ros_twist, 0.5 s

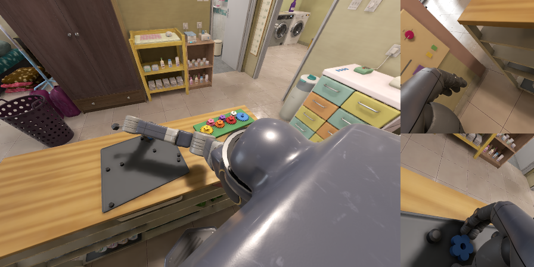R 642 -258 825, 0 0 -100, 65 -76 0, 44, tips 15 17 125, 24 76 125, 7 76 125, -10 40 66, -22 39 60. L 331 411 875, 0 0 -100, -87 -50 0, 96, tips 15 12 123, 21 -106 124, 4 -106 125, -13 -107 122, -28 -104 102. Base. Head -50 48. Camera 84 -60 1421, 43 -51 -74, -76 -65 0

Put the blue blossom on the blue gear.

right_twist: {linear: {x: -0.001, y: 0.002, z: -0.008}, angular: {x: 0.00, y: 0.00, z: 0.00}}
right_gripper: {position: 0.038}
right_thumb: {thumb_x: 0.000, thumb_y: 0.012, thumb_z: -0.001}
right_index: {index_x: 0.000, index_y: -0.008, index_z: 0.000}
right_middle: {middle_x: 0.000, middle_y: -0.008, middle_z: 0.000}
right_ring: {ring_x: 0.000, ring_y: 0.000, ring_z: 0.000}
right_little: {little_x: 0.000, little_y: 0.000, little_z: 0.000}
left_twist: {linear: {x: 0.000, y: 0.000, z: 0.000}, angular: {x: 0.00, y: 0.00, z: 0.00}}
left_gripper: {position: 0.096}
left_thumb: {thumb_x: 0.000, thumb_y: 0.000, thumb_z: 0.000}
left_index: {index_x: 0.000, index_y: 0.000, index_z: 0.000}
left_middle: {middle_x: 0.000, middle_y: 0.000, middle_z: 0.000}
left_ring: {ring_x: 0.000, ring_y: 0.000, ring_z: 0.000}
left_little: {little_x: 0.000, little_y: 0.000, little_z: 0.000}
cmd_vel: {linear: {x: 0.000, y: 0.000}, angular: {z: 0.000}}
head: {pan: 0.00, tilt: 0.00}
